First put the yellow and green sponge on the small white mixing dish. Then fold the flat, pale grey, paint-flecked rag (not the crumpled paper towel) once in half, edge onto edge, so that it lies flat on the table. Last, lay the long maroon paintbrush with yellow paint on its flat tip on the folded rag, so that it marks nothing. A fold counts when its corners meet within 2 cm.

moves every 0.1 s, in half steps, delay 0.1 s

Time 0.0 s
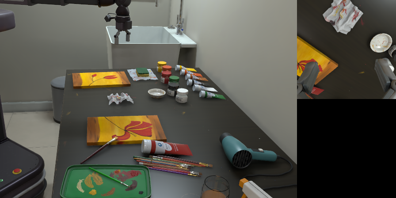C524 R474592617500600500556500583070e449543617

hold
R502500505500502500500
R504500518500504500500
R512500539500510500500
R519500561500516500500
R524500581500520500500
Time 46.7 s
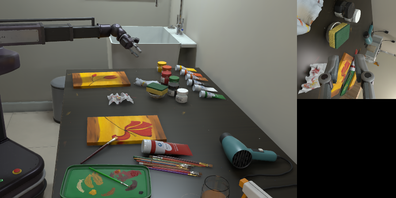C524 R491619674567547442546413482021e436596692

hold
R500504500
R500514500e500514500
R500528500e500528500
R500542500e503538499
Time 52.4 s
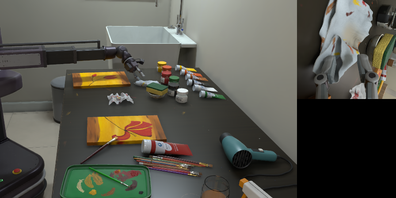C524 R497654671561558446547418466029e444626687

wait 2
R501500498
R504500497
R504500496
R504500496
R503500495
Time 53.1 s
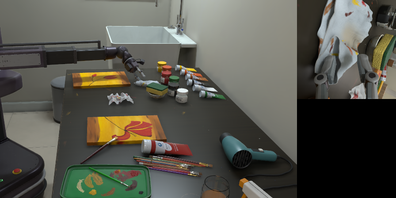C524 R498654670561558446547419466029e445626687

R502500496
hold
R502500501500500500492
hold
hold
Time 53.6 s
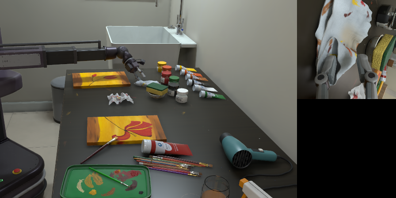C524 R498654670561558446547419465021e446626686

hold
R500498500500500500490
hold
hold
hold
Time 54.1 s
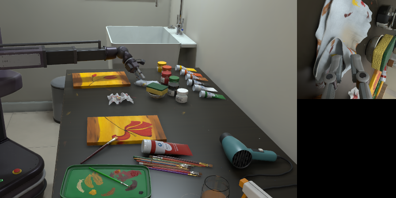C524 R498654670561558446547419465011e445626686

R500498500500500500490
hold
hold
hold
hold
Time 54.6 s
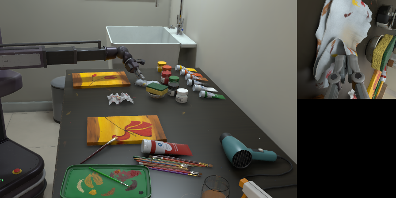C524 R498654670561558446547419465002e445626686

hold
R497498496501496498500
R492496494503492495500
R486494488506488492500
R481492484509484487500
R479490478514480485500
R479492476519478485500
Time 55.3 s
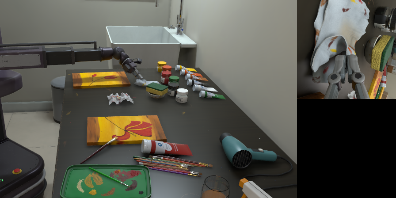C524 R495653667571555456544417466002e436626678

R481494475521480484500
R487496478524482488500
R493498479527484491500
R496500478530484493500
R496504480531486496500
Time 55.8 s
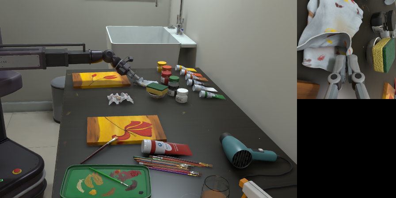C524 R491652661582554482541421454002e427626661

R497504479532490498500
R499506479532492503500
R499506479533492505500
R502506483530496506500
R503506486525498508500
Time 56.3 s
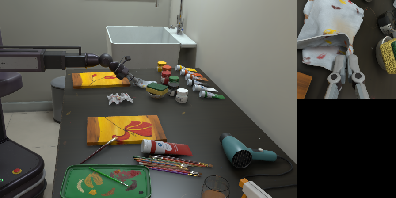C524 R491653655583556506546438437002e426626647

R503506490517498506500
R502504492511500505500
hold
hold
hold
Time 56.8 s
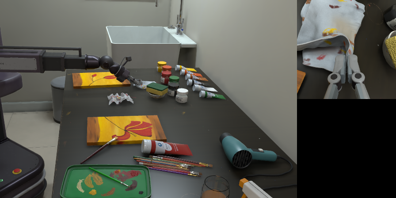C524 R491654653580558513549448430002e427626643

hold
R500494500502500496500
R502488501502500492500
R506480501502500487500
R510470503503500481500
R510460503504500475500
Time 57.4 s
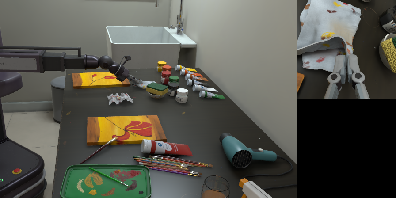C524 R492651653585552513545445430002e426626643

R512454504505500471500
R513450502506500470500
R513450502505500469500
R512452504503500472500
R510460503503502477500
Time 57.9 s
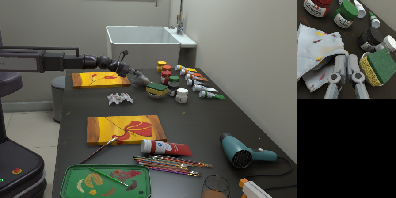C524 R495639654595527515529438427002e424626643

R508470502504502484500
R504480500503500490500
hold
R500496500501500498500
hold
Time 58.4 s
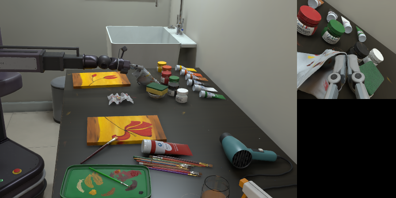C524 R497634654598516515522437426002e424626644

hold
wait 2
R503498499499500497500
R504494500500500496500
R508486502502498492500
R511480501502498487500
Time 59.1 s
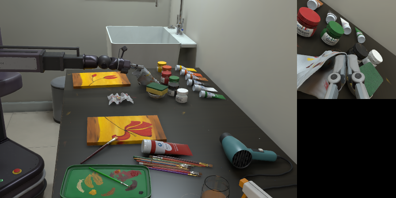C524 R497632654598514515520436426002e425626644

R512480499502500487500
R511480501502500487500
R509484500501500489500
R507488499501500494500
R503492499500500496500
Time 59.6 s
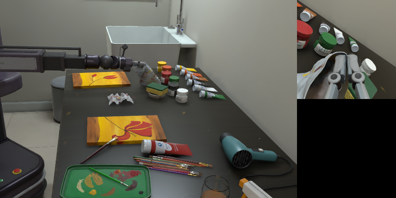C524 R500628654599504515514436425002e428626644

hold
R500498500
hold
hold
R500500500
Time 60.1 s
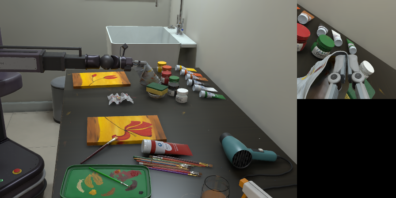C524 R500627654599503515513435425002e428626644

hold
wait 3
R499500502503496499500
R496500504506492501500
R491502509510486503500
R487504513515482505500
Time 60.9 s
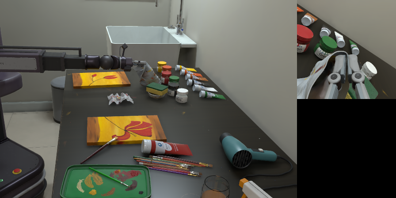C524 R500627655598503521519439423002e427626642

R482508513520480510500
R477512511522480513500
R470518505522486518500
R467522499522496522500
R471522490517508520500
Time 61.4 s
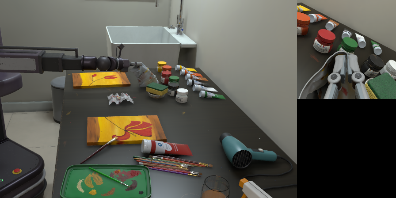C524 R493631658593511535536459416002e422626638

R479520485511516514500
R482518482507520513500
R488520479504520513500
R492520476502518514500
R499522470497514514500
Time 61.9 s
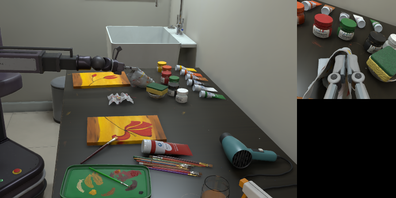C524 R488636652595521521527469409002e417626640

R512524463491506513500
R526526457484500514500
R533528456479496514500
R530528457481494515500
R523532458488496519500
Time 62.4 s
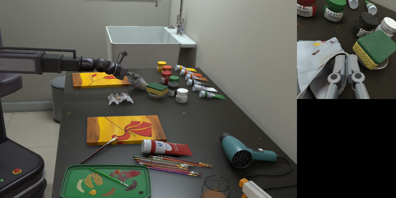C524 R494643643593534517530461413002e422626634

R515534461495498522500
R505530469506500523500
R497524479512502520500
R496516487511502514500
R498510495507502508500
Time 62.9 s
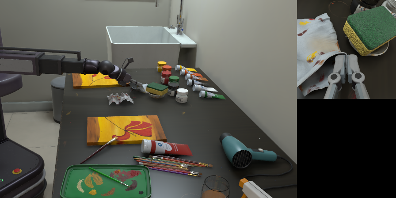C524 R496650634584551519538470413002e430626625

hold
hold
R500500496500500500510
R501500494500500500516
R502500492
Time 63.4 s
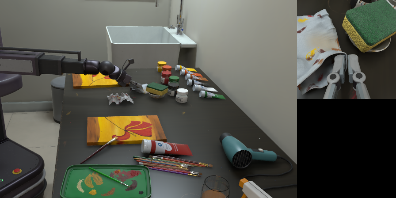C524 R496651633583552519538472412011e430626624

R502500492
R497500492
R489498495501500498500
R479494492500500496500
R471490490501500494500
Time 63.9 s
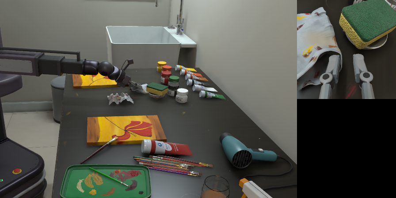C524 R494650631584550519537471412018e428626622

R470486489506500492500
R473482491510502489500
R481484493509504491500
R489490495505504494500
R496494498
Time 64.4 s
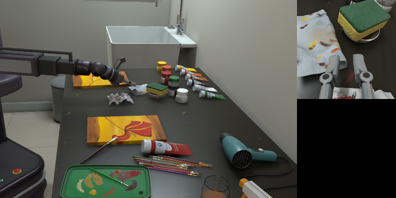C524 R487647629588543520534474409018e420626620

R500498500501500498500
hold
hold
hold
R500494500
R500480500e500482500
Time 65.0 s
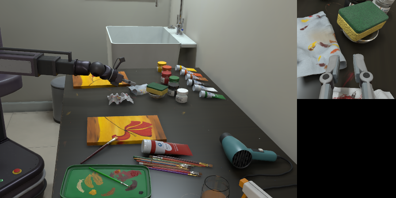C524 R487646629588542520533474409018e420625620

R500466500e500466500
R500454500e498460499
R500444500e496456498
R500442500e496456498
R500444500e498456499
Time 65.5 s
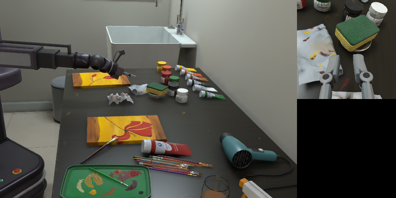C524 R487634629589541521533474409018e419614620

R500450500e500456500
R500450500e500456500
R501450498e501456498
R501448498e498456499
R500448500e500456500
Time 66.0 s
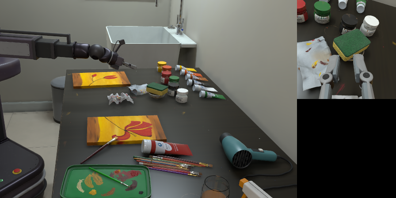C524 R488622629589541521533474409018e419602620

R500450500e500456500
R500456500e500456500
R500466500e503462499
hold
R500496500
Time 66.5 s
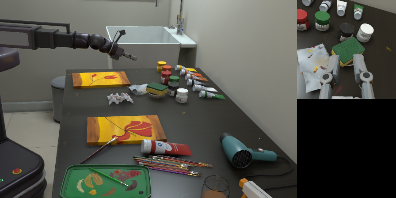C524 R487612629588542521533474409018e419592620

hold
hold
hold
R500500500486494497540
R500500500470486494540
R500498500452476489540
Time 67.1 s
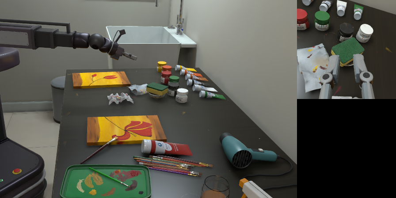C524 R487612629588542520536467413020e419592620

R500498500436468486538
R500500500421462483500
R500500500416460480500
R500500500416460480500
R500500500414458479500
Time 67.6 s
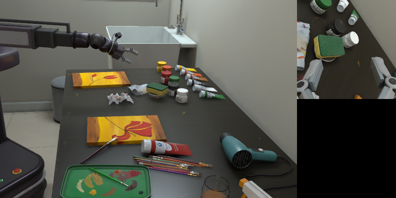C524 R487612629588542521547418466062e419592620

R500500500414458479500
R500500500414458479500
R500500500414458479500
R501500498414460479500
R501500498414460479500
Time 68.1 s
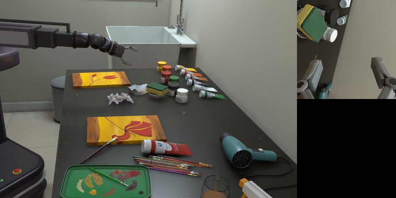C524 R487612629588542521527419552062e419592620

R500502500416460480500
R500502500422462481500
R500500500434468485500
R500500500451476491500
R500506504471484499500
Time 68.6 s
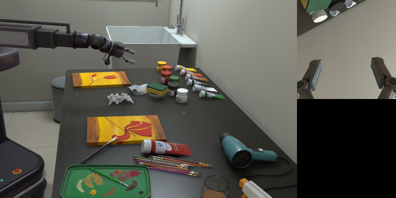C524 R487612629588542521491472595062e420592620

R501516507486490506500
R501530512487488516500
R501538516484484523500
R499540515482482527500
R496542513482482527500
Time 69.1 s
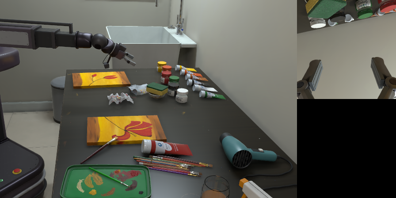C524 R488619632579556524480487597062e425592621

R494542513482482527500
R491540509482480527500
R488538505482480527500
R487536503482482527500
R487534500482482527500
